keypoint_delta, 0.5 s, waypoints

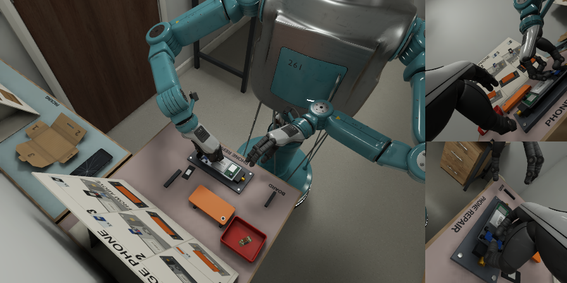R 2 719 453, 2 100 2, 79 0 -61, 6, tips 18 32 106, 18 60 107, 7 44 65. L 145 659 409, -55 73 -40, 59 68 43, 72, tips 15 -3 124, 21 -90 125, 4 -90 126. Base. Camera 739, 2 81 58, 100 -2 0

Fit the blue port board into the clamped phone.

R497494503501501494509499489t500499500i500503500m500500502 L500500500503503502497497498t500500500i500500500m500500500 B500500500
